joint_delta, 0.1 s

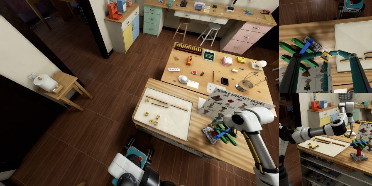R joints 132 63 -101 102 107 -102 -22, 593 -385 205, 0 2 -100, 47 88 2, 30, tips 0 -20 198, 19 11 199, -19 11 199. Torso joints 193. Base. Camera 218 24 933, 41 24 -88, 50 -87 -1

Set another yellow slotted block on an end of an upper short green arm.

R488513497450473496487485t500501499i492499498m509499498 B500500500
